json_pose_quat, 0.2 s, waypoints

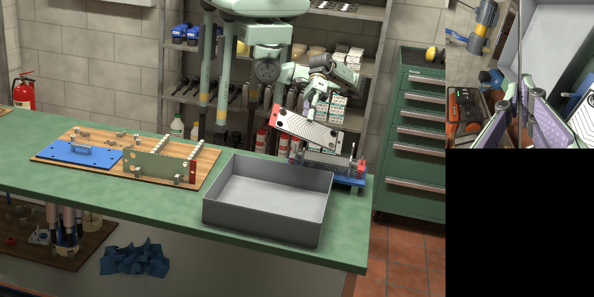R 747 -104 246, 66 -51 -56, -64 0 -76, 3. Base. Camera 2142 -1042 870, -83 37 -42, 38 92 7
{"arm": {"position": [0.747, -0.104, 0.246], "rotation": [0.119, -0.540, 0.697, -0.456], "gripper": 0.003}, "base": [0.000, 0.000, 0.000]}

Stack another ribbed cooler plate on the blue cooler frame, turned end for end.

{"arm": {"position": [0.744, -0.051, 0.218], "rotation": [0.194, -0.431, 0.730, -0.494], "gripper": 0.000}}
